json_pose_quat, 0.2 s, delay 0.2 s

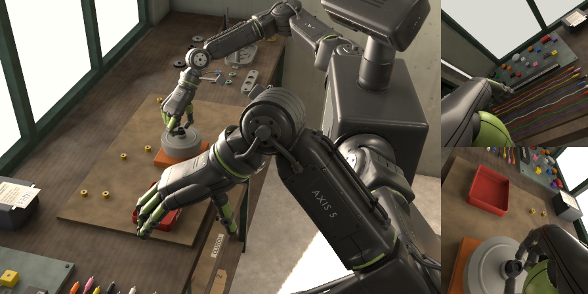R 485 -280 106, -1 -1 -100, 52 86 -1, 16, tips 17 25 106, 17 69 108, 7 44 74, -10 40 66, -21 39 59. L 326 440 457, 0 0 -100, -100 0 0, 96, tips 15 12 123, 21 -106 124, 4 -106 125, -13 -107 122, -28 -104 102. Base. Camera 227 951 976, 9 -80 -59, -99 -12 1
{"right": {"position": [0.485, -0.280, 0.106], "rotation": [0.003, -0.268, -0.963, 0.004], "gripper": 0.016, "thumb": [0.017, 0.025, 0.106], "index": [0.017, 0.069, 0.108], "middle": [0.007, 0.044, 0.074], "ring": [-0.010, 0.040, 0.066], "little": [-0.021, 0.039, 0.059]}, "left": {"position": [0.326, 0.440, 0.457], "rotation": [0.001, 0.707, -0.707, 0.000], "gripper": 0.096, "thumb": [0.015, 0.012, 0.123], "index": [0.021, -0.106, 0.124], "middle": [0.004, -0.106, 0.125], "ring": [-0.013, -0.107, 0.122], "little": [-0.028, -0.104, 0.102]}, "base": [0.000, 0.000, 0.000]}

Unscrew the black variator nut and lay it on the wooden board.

{"right": {"position": [0.484, -0.280, 0.106], "rotation": [0.005, -0.487, -0.874, 0.005]}, "left": {"position": [0.327, 0.440, 0.457]}}
